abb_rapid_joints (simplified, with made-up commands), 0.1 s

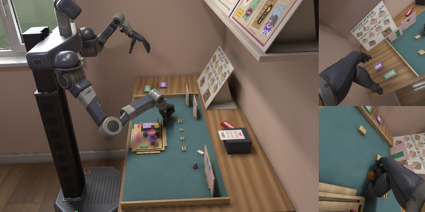R joints 33 47 -76 83 60 -59 -42, 519 -32 809, 20 -5 -98, 23 97 0, 26, tips 16 18 107, 17 74 107, 6 44 74, -10 40 66, -22 39 60. L joints 91 77 -49 119 83 -98 19, 367 368 1090, 0 0 -100, -100 0 0, 96, tips 15 12 123, 21 -106 124, 4 -106 125, -13 -107 122, -28 -104 102. Torso joints 560. Base. Camera 479 -1437 1697, 0 87 -49, 100 -2 -4
T_ROB_R: MoveAbsJ [33.2,47.2,-75.6,82.8,59.5,-59.2,-42.2], v10, fine, tool0;
T_ROB_R: g_MoveTo 25.7;
T_ROB_R: Set_thumb [16.4,18.4,106.6];
T_ROB_R: Set_index [16.6,74.5,107.2];
T_ROB_R: Set_middle [6.5,43.6,74.3];
T_ROB_R: Set_ring [-10.0,39.9,66.1];
T_ROB_R: Set_little [-21.7,38.9,59.8];
T_ROB_L: MoveAbsJ [91.0,76.6,-48.5,118.9,83.0,-98.2,19.2], v10, fine, tool0;
T_ROB_L: g_MoveTo 96.0;
T_ROB_L: Set_thumb [15.1,12.0,123.1];
T_ROB_L: Set_index [21.1,-105.7,124.2];
T_ROB_L: Set_middle [4.0,-106.2,125.3];
T_ROB_L: Set_ring [-12.5,-106.9,121.5];
T_ROB_L: Set_little [-28.1,-104.4,102.2];
Set_torso [559.8];
Set_base [0.0,0.0,0.0];

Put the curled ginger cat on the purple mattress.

T_ROB_R: MoveAbsJ [33.1,47.2,-75.6,82.7,59.5,-59.2,-42.2], v10, fine, tool0;
T_ROB_R: g_MoveTo 18.4;
T_ROB_R: Set_thumb [16.4,23.4,106.6];
T_ROB_R: Set_index [16.6,69.5,108.2];
T_ROB_R: Set_middle [6.5,43.3,73.5];
T_ROB_R: Set_little [-21.5,38.8,59.8];
Set_base [-0.1,0.1,0.0];
